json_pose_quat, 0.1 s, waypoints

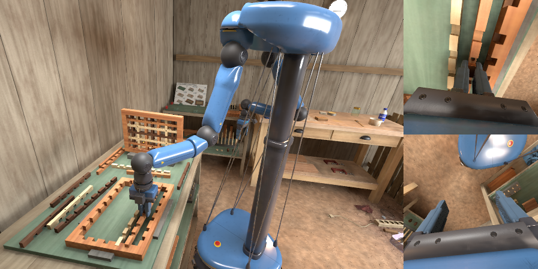R 185 -201 942, 0 0 -100, 0 100 0, 94. L 147 652 877, 0 0 -100, -87 -50 0, 13. Base. Camera -377 1008 1472, 56 -74 -38, -78 -62 6
{"right": {"position": [0.185, -0.201, 0.942], "rotation": [0.001, -0.002, 1.000, 0.001], "gripper": 0.094}, "left": {"position": [0.147, 0.652, 0.877], "rotation": [0.000, -0.866, 0.501, -0.001], "gripper": 0.013}, "base": [0.000, 0.000, 0.000]}

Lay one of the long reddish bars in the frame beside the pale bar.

{"right": {"position": [0.185, -0.200, 0.942], "rotation": [0.005, -0.002, 1.000, 0.002]}, "left": {"position": [0.148, 0.652, 0.859], "rotation": [-0.006, -0.865, 0.501, -0.007], "gripper": 0.000}, "base": [0.000, -0.001, 0.000]}
